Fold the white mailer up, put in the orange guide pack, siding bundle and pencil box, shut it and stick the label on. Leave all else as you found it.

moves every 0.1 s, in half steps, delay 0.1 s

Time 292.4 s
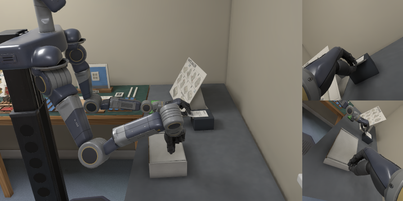C524 R513646469500600500515500599000t515542624i524550625m507550625r490541560l478540555e444628443 L544663582577564501436577499000t515459624i524446626m506445625r490460563l479461557e411643586

Lr500500497l500500498
Lr500500497l500500498
Ll500500498
L496486502
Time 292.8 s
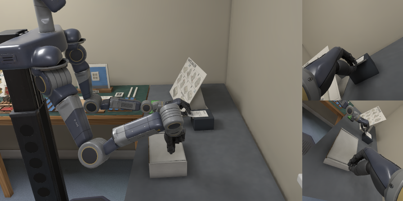C524 R513646469500600500515500599000t515542624i524550625m507550625r490541560l478540555e444628443 L544663582577564501436577499000t515459624i524446626m506445625r490460559l479460554e411643586

L495464503r500499498l500499498
L491434500501500511500e500502476
L490408498500500522500e513500472
L484398485500500529500r499499499l500499499
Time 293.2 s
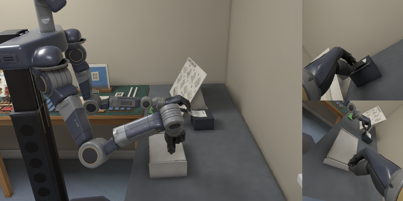C524 R513646469500600500515500599000t515542624i524550625m507550625r490541560l478540555e444628443 L543653582573569501431573499000t515458624i523447625m506447624r491459557l479459552e411644582

L477398466500500529500
L466430438500498518500
L457470410500500504500r500498500
L451494393500500496500
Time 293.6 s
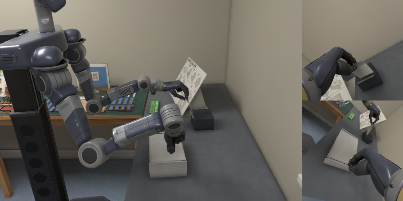C524 R513647469500600500515500599000t515542624i524550625m507550625r490541560l478540555e444628443 L537636571561579501421561498000t515458624i523447625m506447624r490459556l478459551e413643579

L449500389500500491500
L450502391499500489500
R498498501 L453502392499500489500
L452502390499500489500
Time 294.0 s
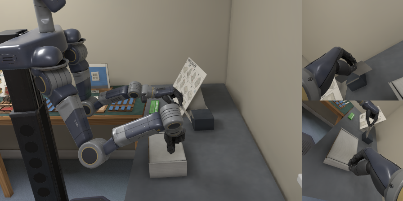C524 R513646469500600500515500599000t515542624i524550625m507550625r490541560l478540555e444628443 L528636550565576501424565498000t515458624i523447625m506447624r490457556l478459551e407644577

L450502391499500489500
L451500393499500489500
L453500392502500490500
L455500395502500490500
